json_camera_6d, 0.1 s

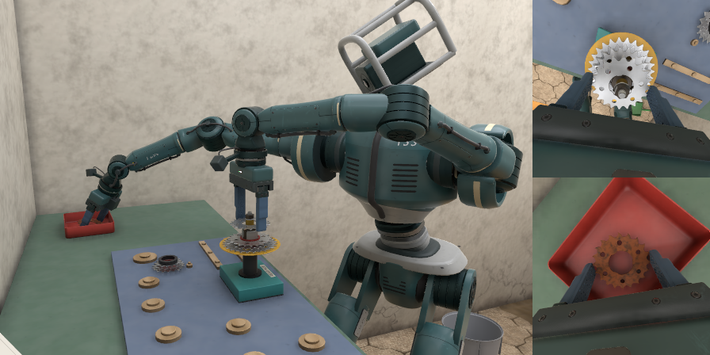R -546 139 1401, -50 82 29, 21 -20 96, 82. L -34 90 957, -1 98 21, -51 -18 84, 82. Base. Camera 445, 0 -98 -20
{"right": {"position": [-0.546, 0.139, 1.401], "rotation": [-0.842, -0.535, 0.074, 0.213, -0.204, 0.956], "gripper": 0.082}, "left": {"position": [-0.034, 0.090, 0.957], "rotation": [-0.862, 0.096, -0.498, -0.507, -0.184, 0.842], "gripper": 0.082}, "base": [0.000, 0.000, 0.000]}

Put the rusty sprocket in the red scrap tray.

{"right": {"position": [-0.546, 0.139, 1.402], "rotation": [-0.841, -0.536, 0.072, 0.212, -0.204, 0.956], "gripper": 0.072}, "left": {"position": [-0.034, 0.090, 0.957], "rotation": [-0.862, 0.096, -0.498, -0.507, -0.184, 0.842], "gripper": 0.072}, "base": [0.000, 0.000, 0.000]}
